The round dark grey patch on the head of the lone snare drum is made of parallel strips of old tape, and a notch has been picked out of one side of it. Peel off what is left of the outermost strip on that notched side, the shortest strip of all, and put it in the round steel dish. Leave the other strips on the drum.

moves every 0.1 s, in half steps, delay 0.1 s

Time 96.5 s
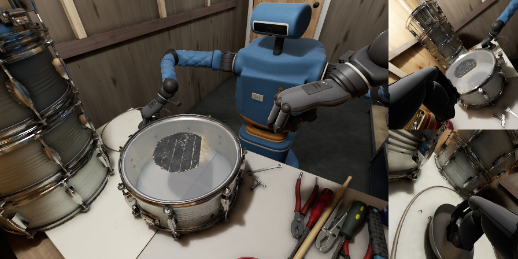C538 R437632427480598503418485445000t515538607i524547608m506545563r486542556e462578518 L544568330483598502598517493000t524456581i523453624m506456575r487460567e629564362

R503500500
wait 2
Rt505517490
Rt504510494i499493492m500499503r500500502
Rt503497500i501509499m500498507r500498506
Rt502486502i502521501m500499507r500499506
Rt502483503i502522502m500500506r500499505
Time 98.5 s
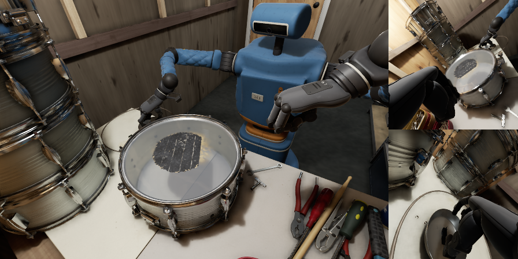C538 R438624426480598503418485445033t517513611i527580613m506544575r487540566e462576518 L544568330483598502598517493000t524456581i523453624m506456575r487460567e630564362

R527410518
R536412525
R541422529
R527452521
R509482507
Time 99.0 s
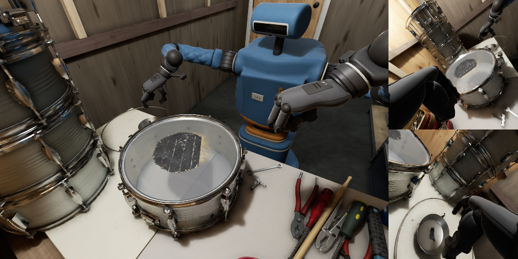C538 R446602431479598503418484445035t517511612i527582614m506544575r487540566e464570522 L544568330483598502598518493000t524456581i523453624m506456575r487460567e629564362

hold
hold
hold
hold
hold
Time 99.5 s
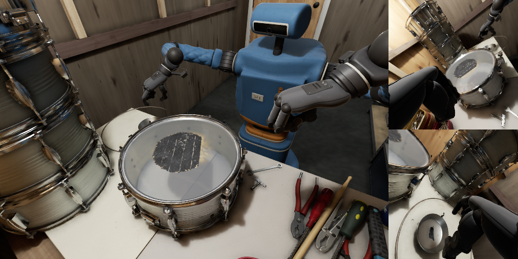C538 R446601432480598503418485445035t517511612i527582614m506544575r487540566e464569522 L544568330483598502598517493000t524456581i523453624m506456575r487460567e629564362

hold
hold
hold
hold
hold
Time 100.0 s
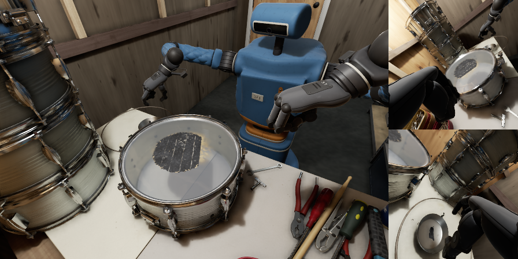C538 R446601432480598503418485445035t517511612i527582614m506544575r487540566e464569522 L544568330483598502598517493000t524456581i523453624m506456575r487460567e629564362

done
